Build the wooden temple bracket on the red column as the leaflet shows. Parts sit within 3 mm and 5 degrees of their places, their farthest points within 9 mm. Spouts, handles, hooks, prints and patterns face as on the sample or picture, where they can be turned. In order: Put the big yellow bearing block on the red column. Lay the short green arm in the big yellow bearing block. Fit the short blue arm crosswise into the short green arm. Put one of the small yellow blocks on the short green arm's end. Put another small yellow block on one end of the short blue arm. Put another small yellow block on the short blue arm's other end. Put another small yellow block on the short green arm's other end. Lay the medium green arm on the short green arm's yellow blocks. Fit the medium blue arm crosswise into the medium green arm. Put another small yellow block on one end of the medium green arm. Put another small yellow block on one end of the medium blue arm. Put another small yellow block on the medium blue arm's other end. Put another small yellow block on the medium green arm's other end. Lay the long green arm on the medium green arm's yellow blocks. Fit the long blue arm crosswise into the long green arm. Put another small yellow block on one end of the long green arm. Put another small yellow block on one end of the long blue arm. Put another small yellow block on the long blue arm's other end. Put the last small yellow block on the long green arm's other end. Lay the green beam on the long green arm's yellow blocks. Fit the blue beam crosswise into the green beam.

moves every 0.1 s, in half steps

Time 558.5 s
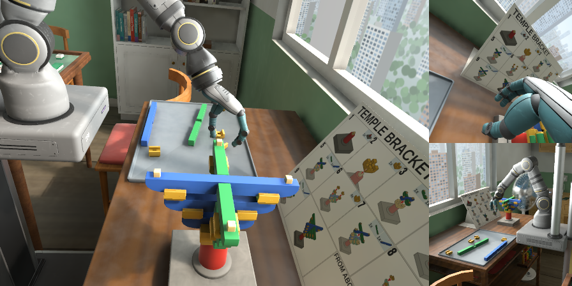C531 R518579397496600494590502456040t513513605i520566605m505566605e435484424

R428556590491564504500e490518603
R418552589491566504500
R408550585492566505500
R401550581492564505500
R400550580495562509500
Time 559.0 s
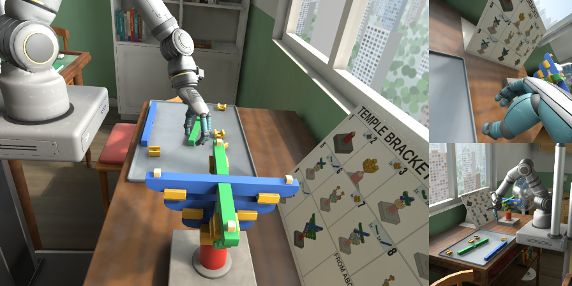C531 R499591415489599492559500420040t513513605i520566605m505566605e432488443

R400550580497560510500
R402550579498554508500
R408550574498548508500
R422546561500538507500
R441538544501528505500
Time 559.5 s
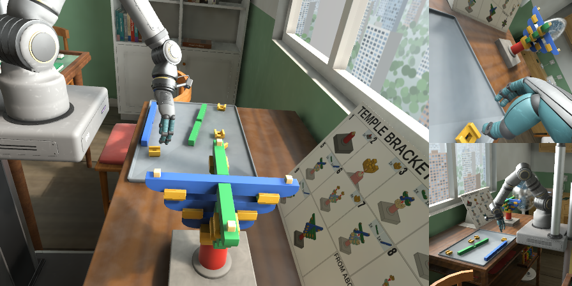C531 R479601431482598494525499403040t513513605i520566605m505566605e430493453

R466524526
hold
hold
hold
hold
R500518500502500501500
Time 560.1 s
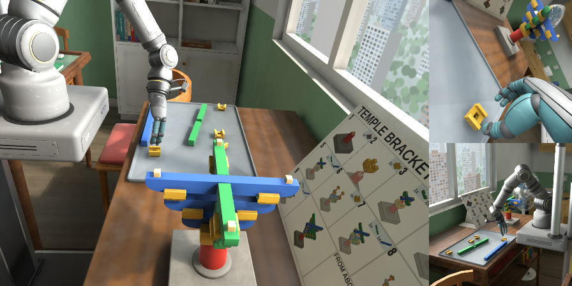C531 R474604434480598496518500402040t513513605i520566605m505566605e431494455

R499538502501502503500
R500552500
R500550500t500505500i500497500m500497500
R501540498t500508500i500494500m500495500
R501528498m500495500
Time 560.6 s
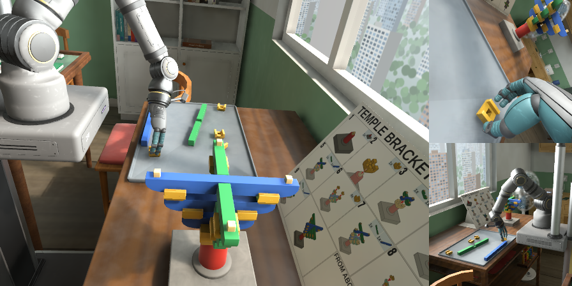C531 R474613435479598496518500402034t513517605i520563606m505564605e435500460

Rt500506500i500494500m500495500
Rt500502500i500499500m500499500
Rt500506498i499498499m500498499
Rt501511497i499496499m500497499
Rt501513497i499494499m500495499
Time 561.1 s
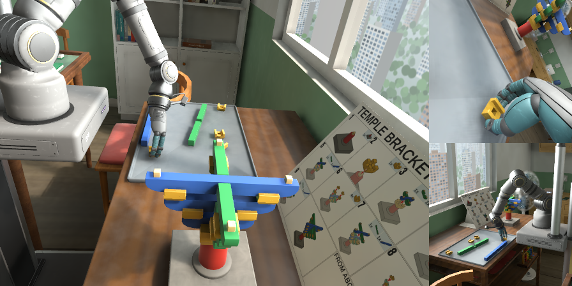C531 R474615435479598496518500402029t513520605i520561605m505561605e436502461

Rt501511497m500495498
Rm500494498
hold
hold
hold
R502476497
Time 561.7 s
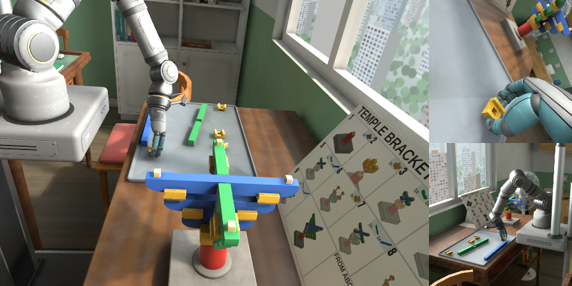C531 R474615435479598496518500402028t513521604i520561606m506561605e436502461

R502448497
R504412493
R506388490
R511372481
R516368472
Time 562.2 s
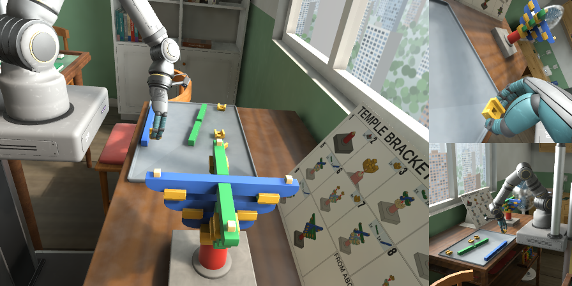C531 R475597433479598497518500402028t513521604i520561606m506561605e428490450

R526370460
R536374447
R547384432500496500500
R555396419500492500500
R562414406500482500500
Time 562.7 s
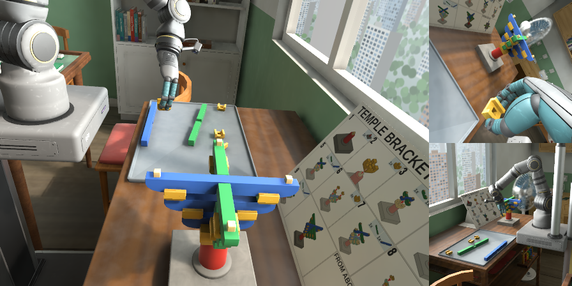C531 R483571422479598497520501402028t513521604i520561606m506561605e422481431

R570430397497472501500
R574448393497462501500
R577462390498456499500
R577474390498452499500
R573480392499452497500
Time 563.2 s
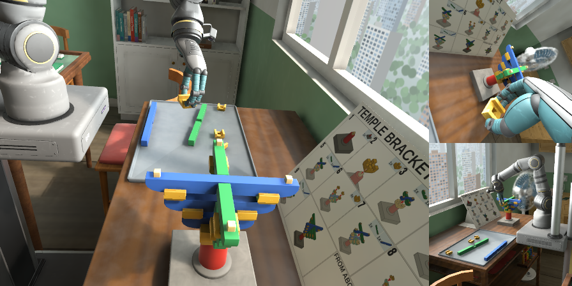C531 R499560400481598491545501411028t513521604i520561606m506561605e422480425

R569484394498452499500
R565486397499450497500
R562484395499450497500
R557484395499450497500
R551484393499452497500
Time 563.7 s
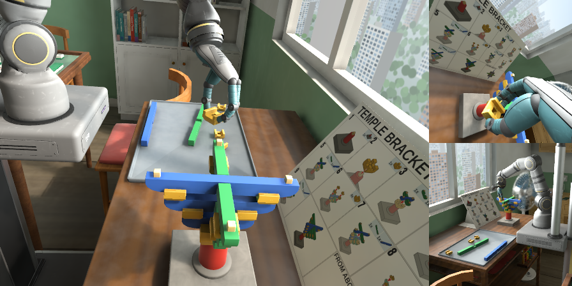C531 R512556377485598485573501432028t513521604i520561606m506561605e429481423

R547484393499452497500
R540482389499452497500
R535480386499450497500
R523478381499450497500
R512476377500450496500
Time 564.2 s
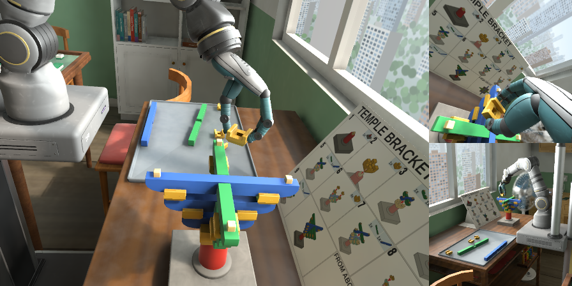C531 R520553356491598481591500459028t513521604i520561606m506561605e437484412

R499474372500452496500
R486476369499452497500
R480484368499456497500
R476498375501460498500
R482518401501468498500
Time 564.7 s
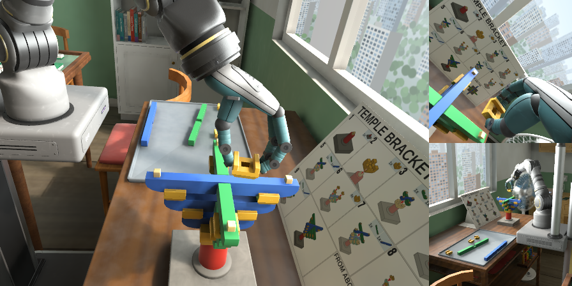C531 R519548329499598480600499492028t513521604i520561606m506561605e441492391

R487532435500476500500
R493528468498486499500
hold
R499504497
hold
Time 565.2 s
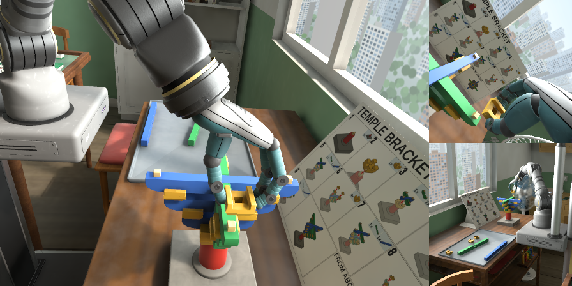C531 R517552317503598480600498506028t513521604i520561606m506561605e442498383

hold
hold
hold
R501500503
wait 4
R500514500501500498500
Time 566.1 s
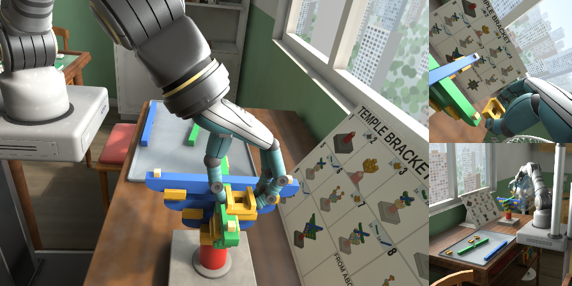C531 R517553318503598480600498506028t513521604i520561606m506561605e442498383

R497526501502498497500
R497534501
R498532499502498497500
R500524500
R500516500
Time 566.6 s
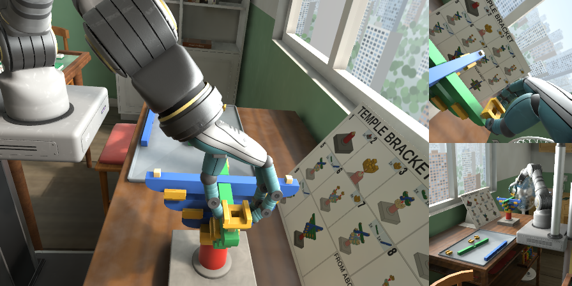C531 R517559318505598481600496507028t513521604i520561606m506561605e441499382

R500508500
R500506500
hold
R502504501
hold
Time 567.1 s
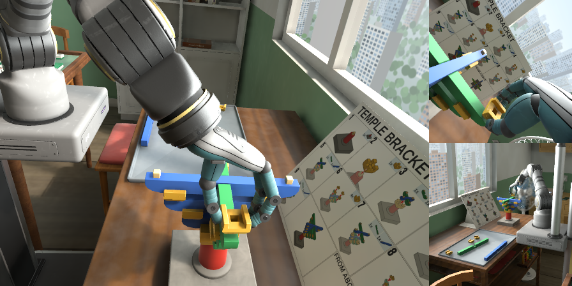C531 R517560317506598481600496507028t512521604i520561605m506561605e441499382

hold
R502496501
R500492500
R500492500503504499500
R498496499502508497500
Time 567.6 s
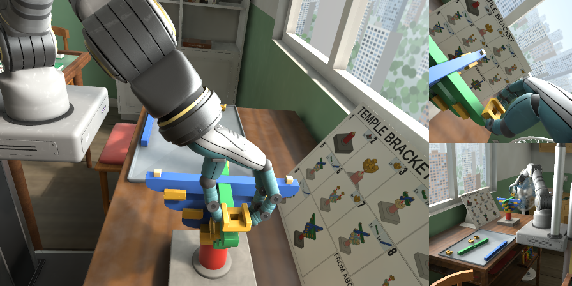C531 R517559318505598482600496506028t513521604i520561606m506561605e441499382

R497500501502508497500
hold
R500506500
R501508498
R500508500
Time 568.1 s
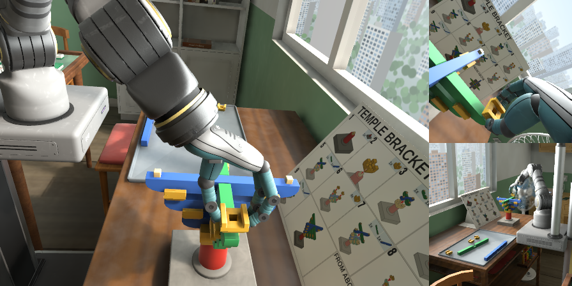C531 R517560317506598482600494503028t513521604i520560606m506561605e441498382

hold
hold
R502502501
hold
hold
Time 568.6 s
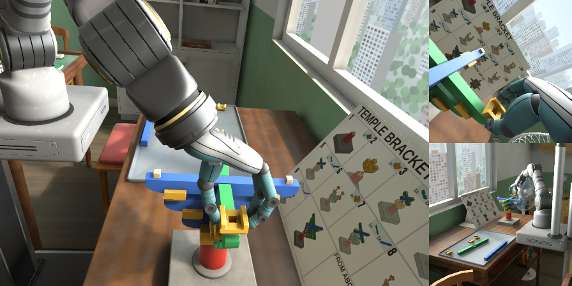C531 R517560317506598482600494503028t513521604i520560606m506561605e441498382

R503500499499498502500
R504500500498494503500t501508499i500495499m499496499
Rt500503500i500498500m500499500
Rt500499500i500501500m500501500
Rt500499500i500502500m500502500
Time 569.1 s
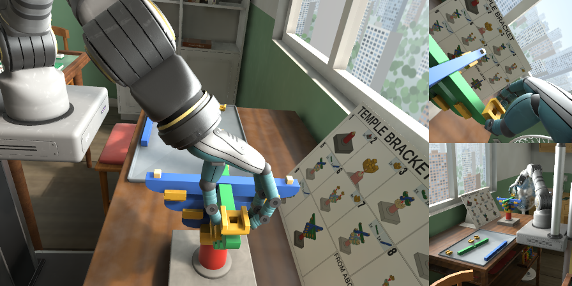C531 R517560317505598482600496505030t512519605i520561606m505561605e441499382

Rt500499500i500502500m500502500
Rt500498500i500503500m500503500
Rt500497500i500503500
Ri500503500
Rt500497500
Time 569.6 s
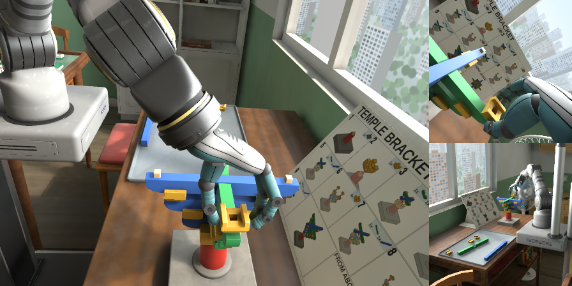C531 R517560317505598482600496505038t512515605i520566606m505565605e441499382

hold
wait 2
R501476503i500499500
R502456513t500498500i500501500m500501500
R502446548
R504454584502502501500i500501500
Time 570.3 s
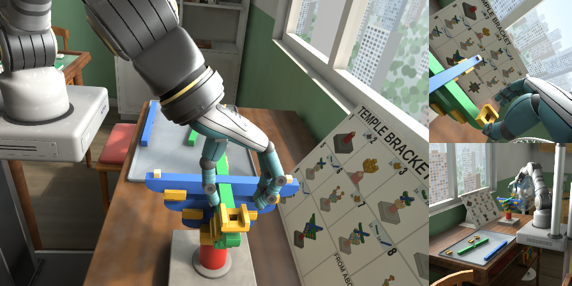C531 R517555320505598482600496505040t512513605i520566606m505566605e440497384

R506474617504502500500
R506492631506502501500
R506506636506502501500
R506514636508502502500
R504520635508504502500
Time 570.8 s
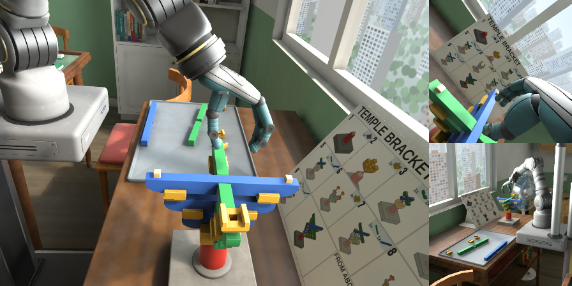C531 R518553350504599485600496503041t512513605i520566606m505566605e433485399

R504524635508504502500
R506524636509502501500
R507526634509502501500
R507526634509502501500
R507528634508502502500
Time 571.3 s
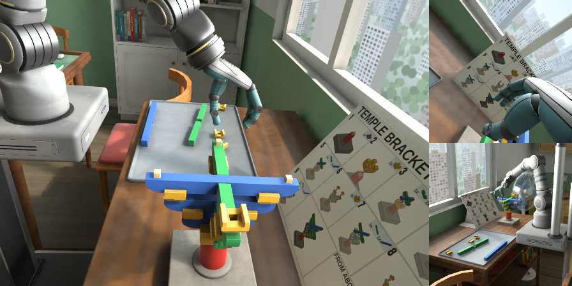C531 R519559379504600491600496501041t512513605i520566606m505566605e427481409

R505526633508502502500
R505526633508504502500
R505526633509504501500
R507526634509504501500
R507526634509504501500
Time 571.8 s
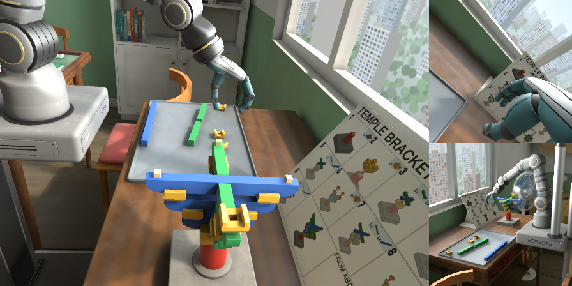C531 R520564408503600497600497498041t512513605i520566606m505566605e425480415

R507526634509504501500
R504528635509504501500
R505526633509504501500
R505526633509504501500
R507526634510504499500
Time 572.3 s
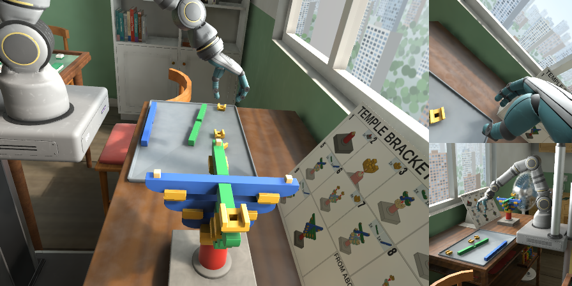C531 R521570437502600503600498495041t512513605i520566606m505566605e428481423

R506526636510504499500
R506526636510504499500
R505526633509504501500
R505526633509504501500
R505526633509502501500e518534576
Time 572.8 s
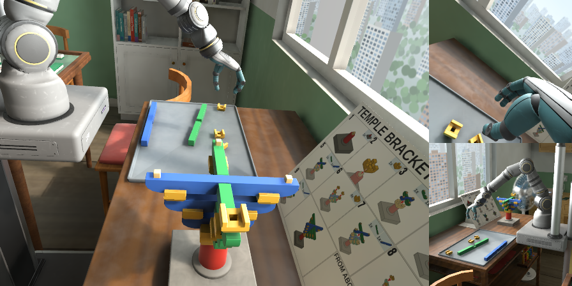C531 R522575464502600508600499493041t512513605i520566606m505566605e434486436

R505526633510502499500
R505528633509502501500
R505530633507504500500
R505534630507502500500
R503540629508502498500
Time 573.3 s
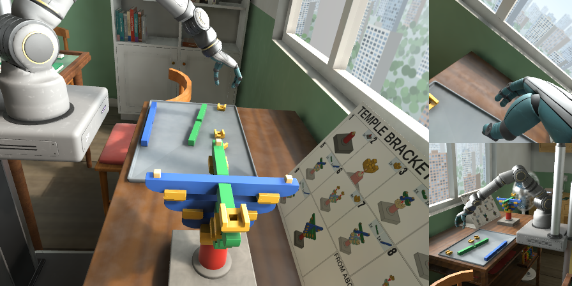C531 R523582493502599514600500490041t512513605i520566606m505566605e437496452

R505548626508502498500
R505558619507502500500
R505572605507502500500
R504580588507502500500
R502578559
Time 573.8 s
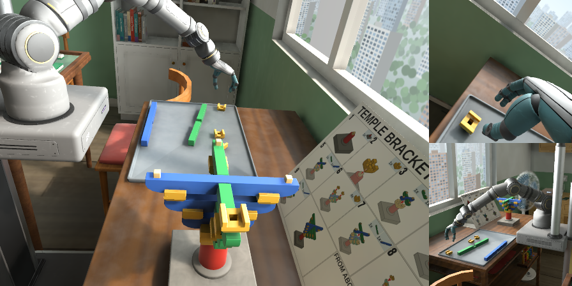C531 R524597520502598519599500489041t512513605i520566606m505566605e442513466

R501568533
R502544513503500499500
R501520503
hold
hold
hold
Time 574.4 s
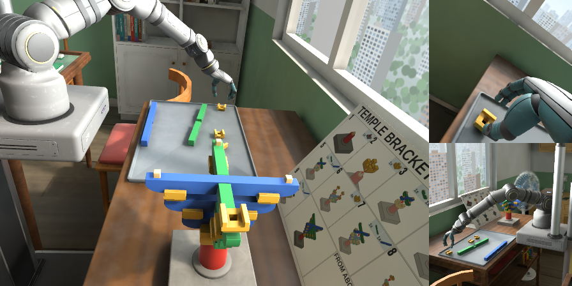C531 R524604523502598520599500488041t512513605i520566606m505566605e443522469

hold
hold
R500498496
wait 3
R505516496
R506532494
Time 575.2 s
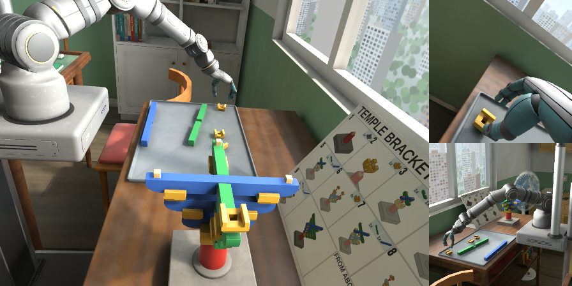C531 R524605522502598520599500488041t512513605i520566606m505566605e443522469

R506548494503500499500
R504548498t501503500i500497500m500497500
R501540498t501506500i500495500m500495500
R501526498i500494500m500495500
R499514497t500505500i500494500m500495500
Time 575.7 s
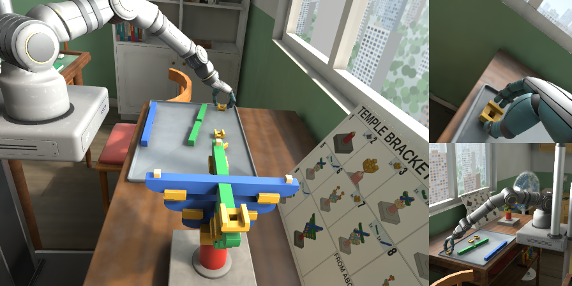C531 R524613522503598521599500488034t513516605i520563606m505562605e444528471

Rt500504500i500494500m500495500
Rt499500500i500498500m500499500
Rt500505499i499498499m500499499
Rt501510498i499497499m500498499
R501496498t501512497i499495498m500496498
